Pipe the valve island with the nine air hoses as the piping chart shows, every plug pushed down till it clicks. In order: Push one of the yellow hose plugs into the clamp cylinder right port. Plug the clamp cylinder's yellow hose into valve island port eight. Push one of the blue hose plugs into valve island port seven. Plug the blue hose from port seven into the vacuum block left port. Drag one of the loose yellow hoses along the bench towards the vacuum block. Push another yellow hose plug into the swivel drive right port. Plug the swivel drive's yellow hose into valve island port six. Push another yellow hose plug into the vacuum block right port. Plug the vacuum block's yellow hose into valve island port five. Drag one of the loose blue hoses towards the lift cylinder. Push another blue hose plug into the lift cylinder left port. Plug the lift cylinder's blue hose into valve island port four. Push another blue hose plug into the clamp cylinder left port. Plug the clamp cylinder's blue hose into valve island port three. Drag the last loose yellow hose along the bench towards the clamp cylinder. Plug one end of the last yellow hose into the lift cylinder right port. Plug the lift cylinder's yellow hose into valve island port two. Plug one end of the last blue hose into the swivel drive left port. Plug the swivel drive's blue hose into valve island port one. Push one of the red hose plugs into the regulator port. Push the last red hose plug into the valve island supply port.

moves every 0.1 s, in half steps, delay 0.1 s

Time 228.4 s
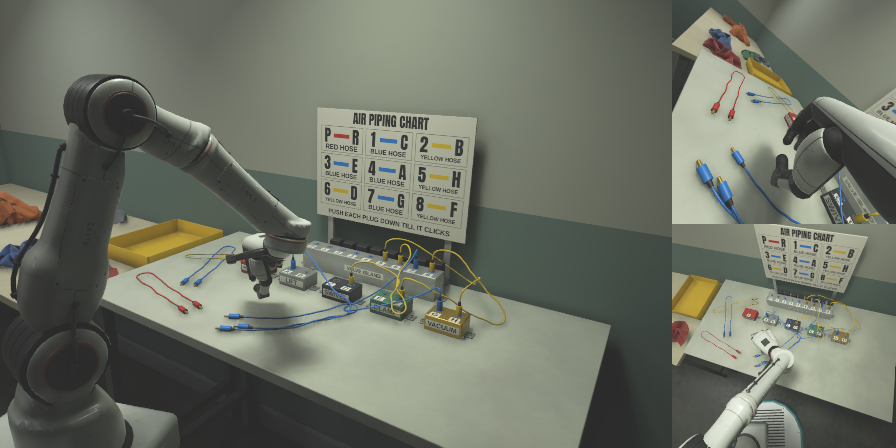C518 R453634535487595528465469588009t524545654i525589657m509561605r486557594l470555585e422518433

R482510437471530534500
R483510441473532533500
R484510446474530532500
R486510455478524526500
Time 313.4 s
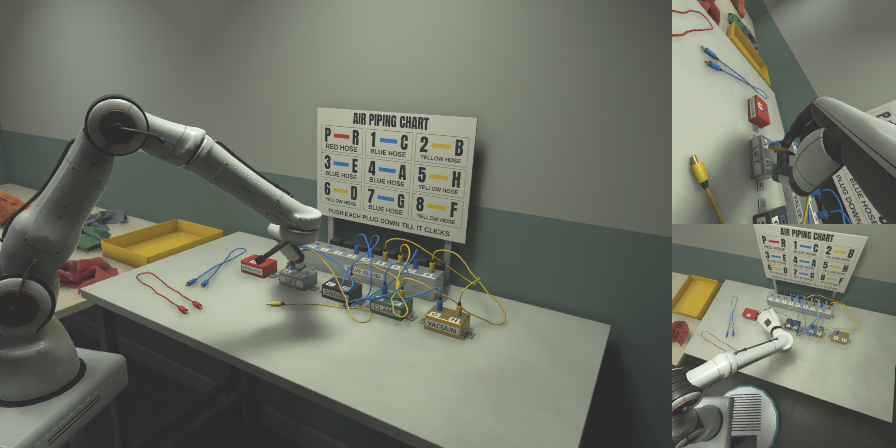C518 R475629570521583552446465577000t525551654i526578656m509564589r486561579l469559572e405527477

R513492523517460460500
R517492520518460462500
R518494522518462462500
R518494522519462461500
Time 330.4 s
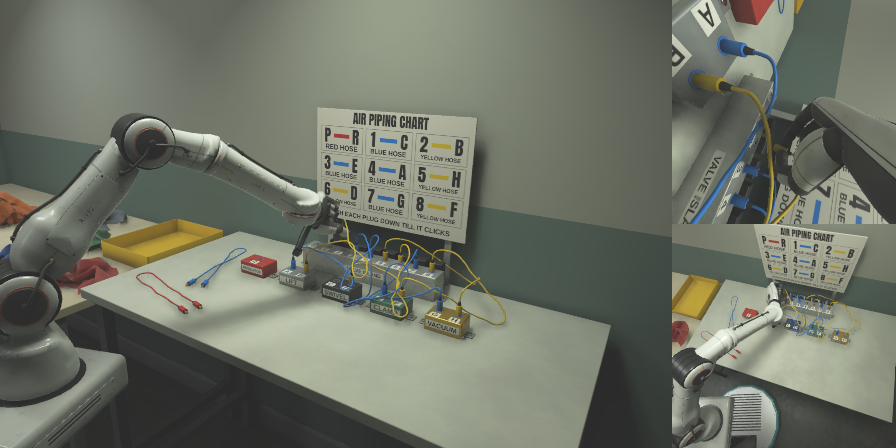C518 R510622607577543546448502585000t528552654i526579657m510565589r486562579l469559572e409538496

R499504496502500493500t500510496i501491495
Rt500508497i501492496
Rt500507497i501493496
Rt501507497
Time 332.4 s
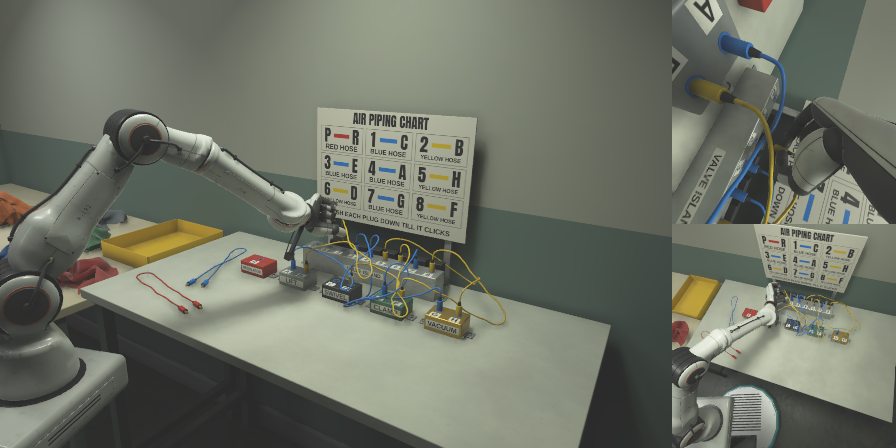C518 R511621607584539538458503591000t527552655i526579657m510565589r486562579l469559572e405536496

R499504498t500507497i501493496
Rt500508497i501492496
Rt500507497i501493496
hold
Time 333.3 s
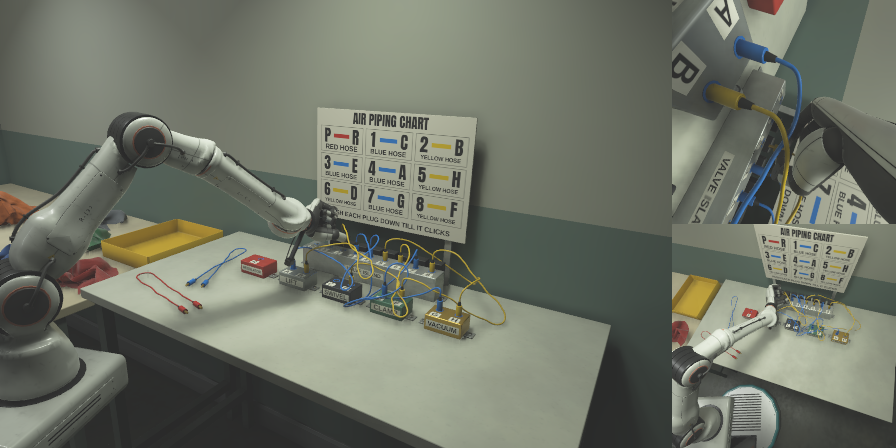C518 R511624607584539538458501591000t526552655i526579657m510565589r486562579l469559572e407537497

R499512498
R497516500
R497514500
R499510498
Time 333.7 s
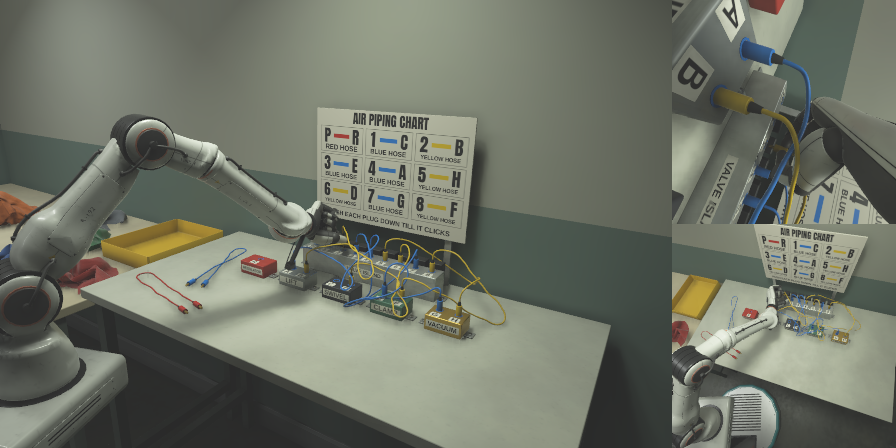C518 R511627607584538539458499591000t526552655i526579657m510565589r486562579l469559572e408538498

R499508498
R499506498
Rt502508496i502491495
Rt502510496i502489495
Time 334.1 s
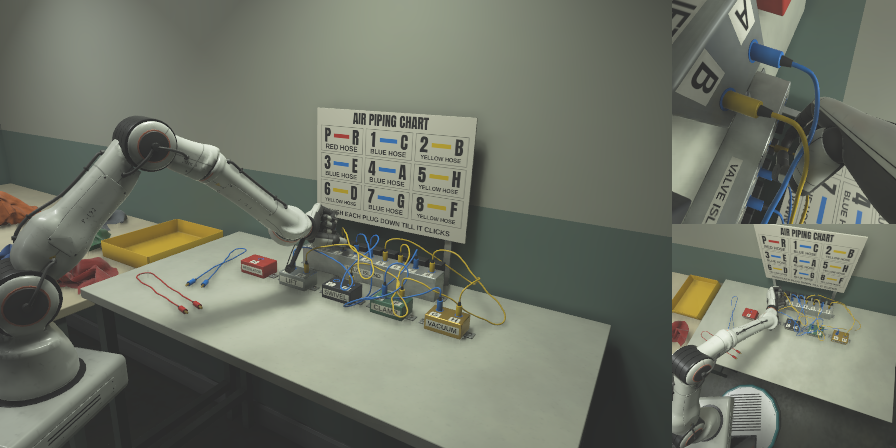C518 R511627607584538539458499591000t525552654i526580657m510565589r486562579l469559572e408539498

Rt502511495i502488494
Rt502513495i503487493
Rt502515493i503485491
hold
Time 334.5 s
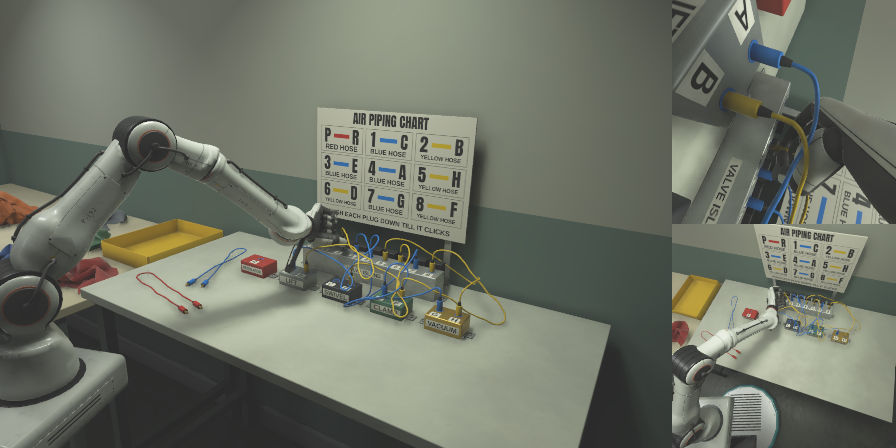C518 R511627607584538539458499591000t526552654i526579657m510565589r486562579l469559572e408539498

hold
R497496497
R496488498498500501500
R499486498495500509500t502513494i503486493
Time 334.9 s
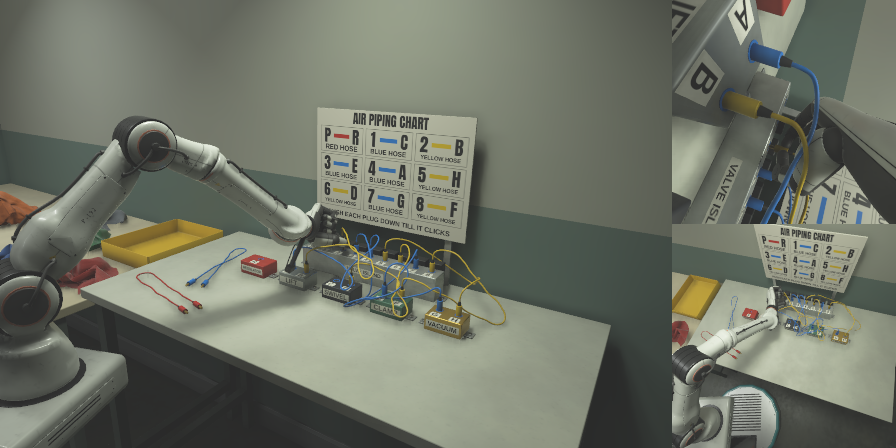C518 R511627607584538539458499591000t526552654i526579656m510565589r486562579l469559572e408538498

R500488497491500515500t502509496i502490495m500500499
R502492496493500511500t501507497i501492496
Rt501509496i501491495
Rt501508497
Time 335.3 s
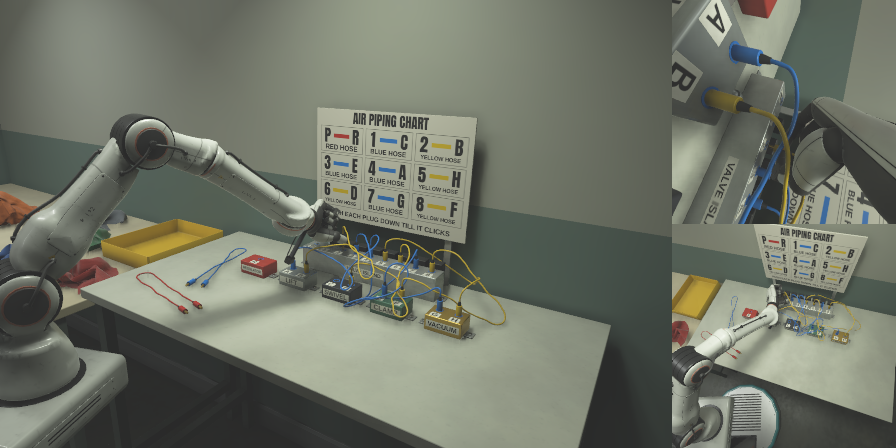C518 R511626607580546537458500591000t526552654i526579657m510565588r486562579l469559572e408538497

Rt500507497i501493496
Rm500500501
Rt501507497
hold
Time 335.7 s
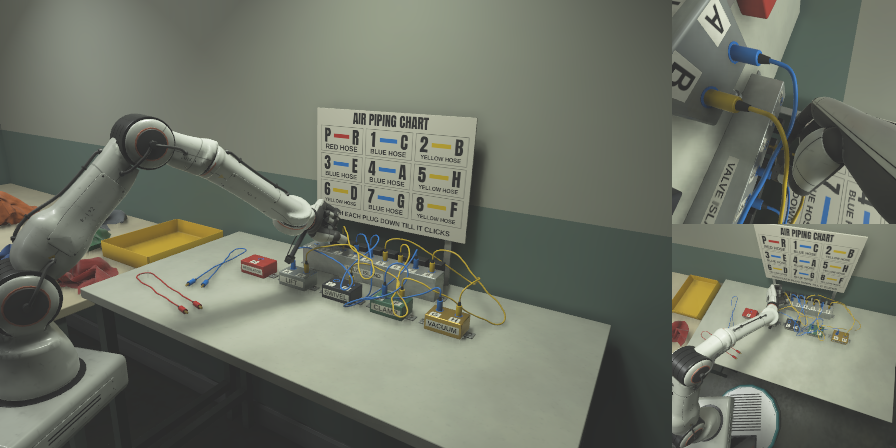C518 R511626607580546537458500591000t526552655i526579657m510565588r486562579l469559572e408538497

hold
R499504498
R499508498
R499510498
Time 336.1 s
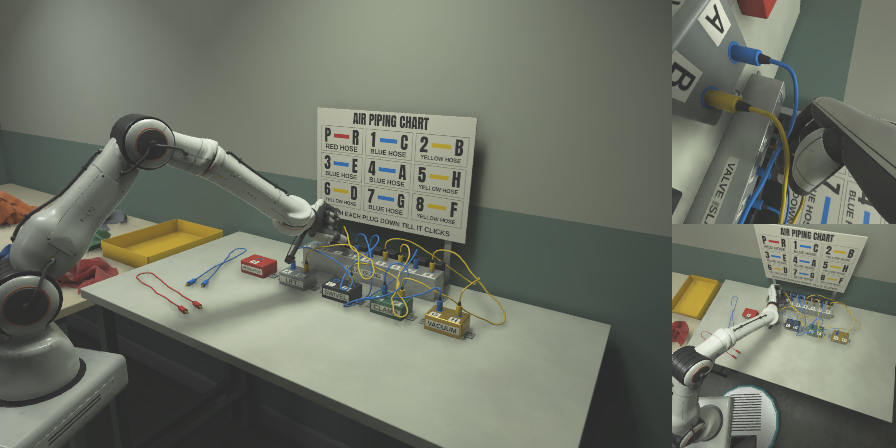C518 R511627607580546537458500591000t526552655i526579657m510565589r486562579l469559572e408538497

R499508498
R496506498
Rt501508497i502491496
R499502498t501510496i502490495
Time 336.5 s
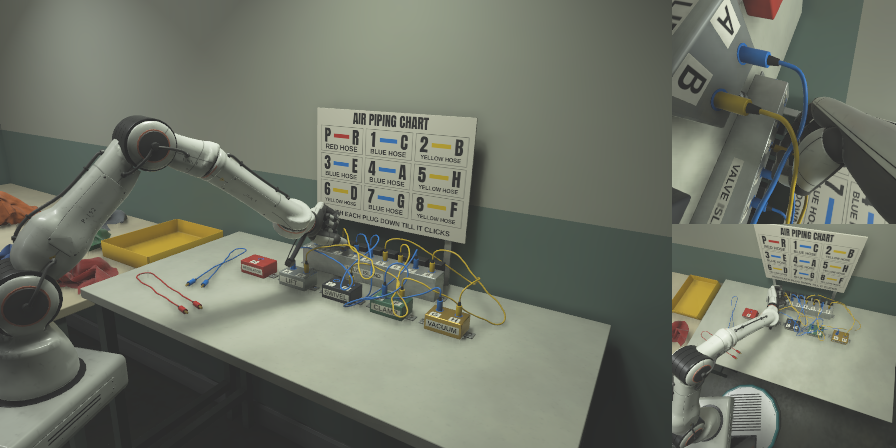C518 R511628607580546538458500591000t526552654i526579656m510565589r486562579l469559572e408538498

Rt502512495i503488494
Rt502513494i502487492
Rt502515493i502485491
hold
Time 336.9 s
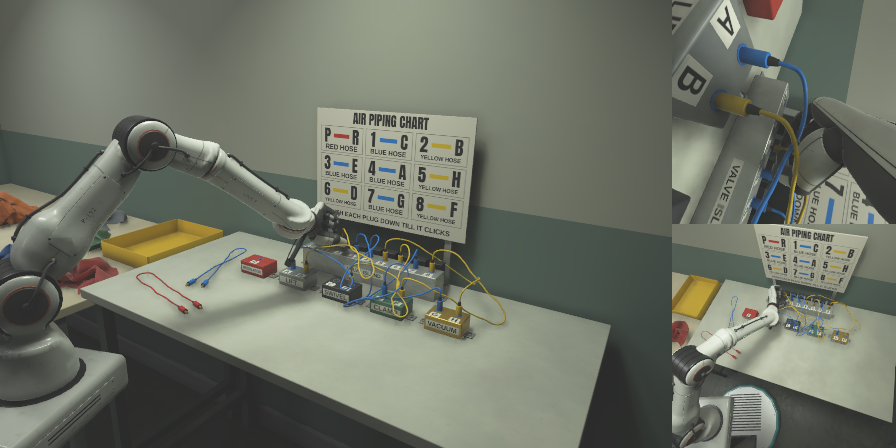C518 R511628607580546538458500591000t526552654i527579657m510565589r486562579l469559572e408538498

hold
R499506498
R499512498
R499516498
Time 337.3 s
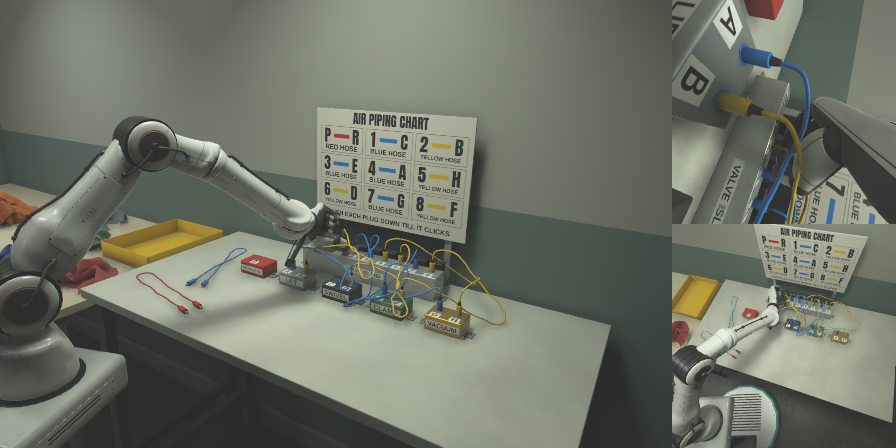C518 R511629607580546538458500591000t525552654i526579656m510565589r486562579l469559572e408539498

R499518498
R497518497
hold
R496514495
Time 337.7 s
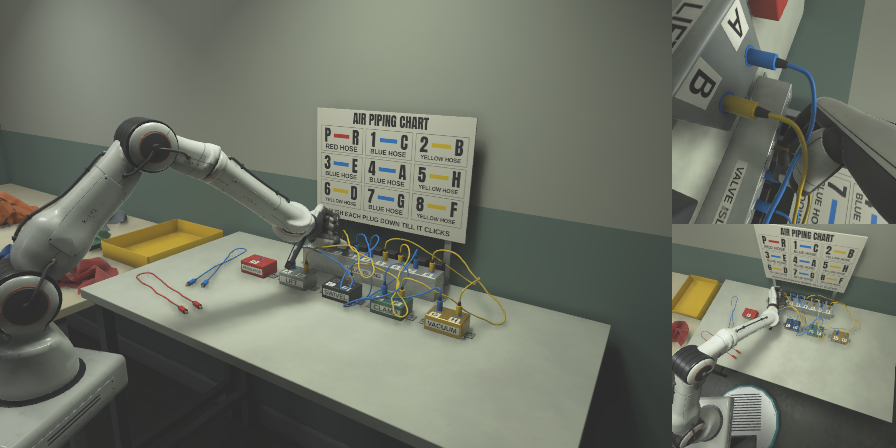C518 R511630607580546538458500591000t524552654i526579656m510565589r486562579l469559572e409539498

R495512494
R495512494
R495514494
R495516494
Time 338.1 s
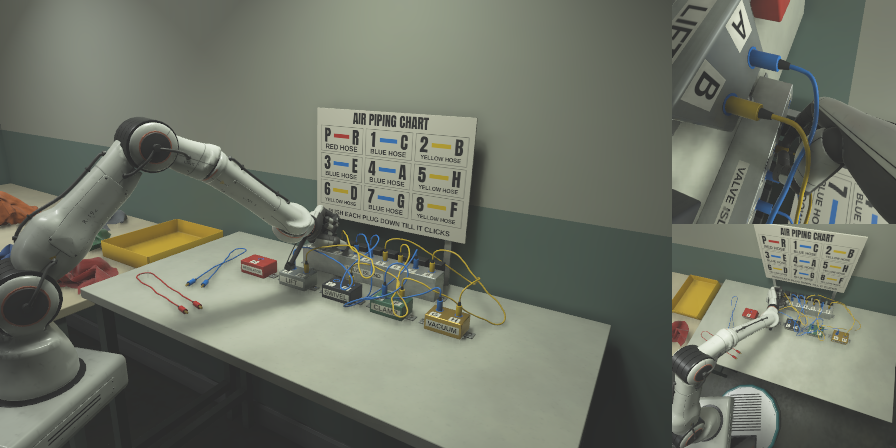C518 R511631607580546538458500591000t524552654i526579656m510565589r486562579l469559572e409539498

R496518495
Rt505515493
hold
hold
R497508497t503508497i502492496
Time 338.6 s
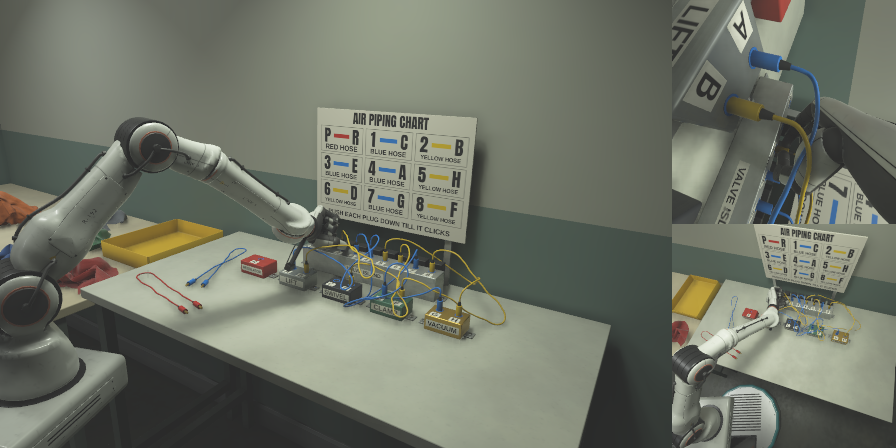C518 R510631607580546538458500591000t524552654i526579656m510565589r486562579l469559572e409539498

R496500498t499500500i500499500
R497498500t500499500i500501500
Rt500498500i500502500
R497498497t500498499i500502499
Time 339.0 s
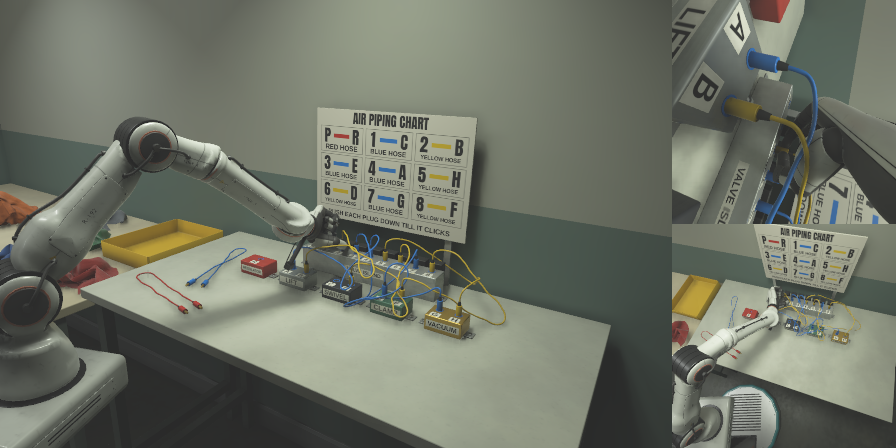C518 R510631607580546537458500591001t523550655i526580657m510565589r486562579l469559572e409539498

R495494497t500498500i499503500
R489488493t501494500i499507500m500498506r500498505l501498505
R480482491t501496500m500497510l500498504
R471470487m499497511r500497509l501497508
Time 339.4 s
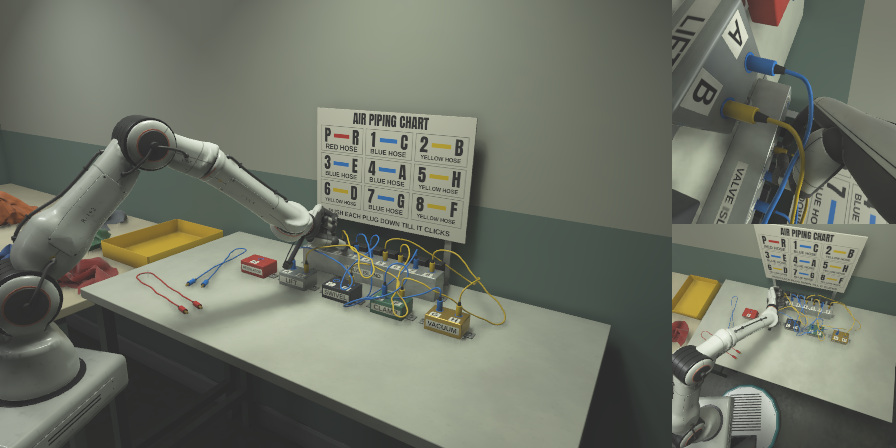C518 R508629606580546538458500591008t524545654i525587656m510562595r486560583l469558575e407537497

R470460486m499500508r500500506l501499504
R473456486m499501506r500501505
R478462489m500500503r500500503l500500502
R488476495m500500503
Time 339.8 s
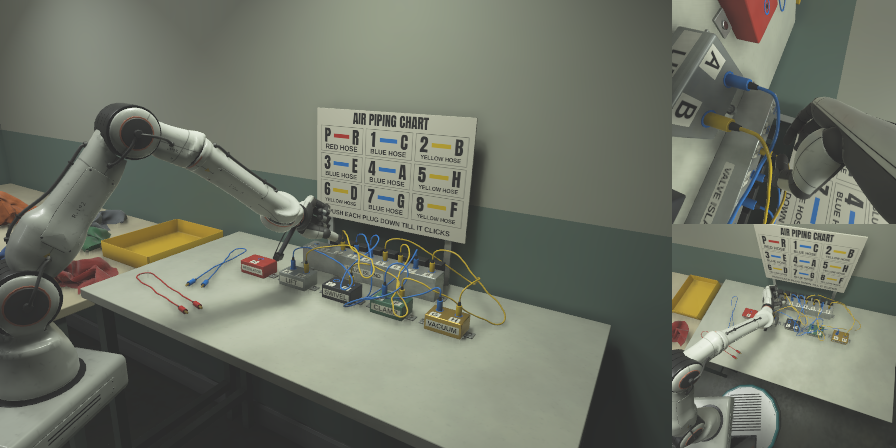C518 R503622603580546538458500591009t524545654i525589657m509562603r486560590l469556580e402532494

Rr500499502l500500502
R500498497r500499502l501500502
Rr500499502l501500502
Rl501500502
Rr500499501l500499502
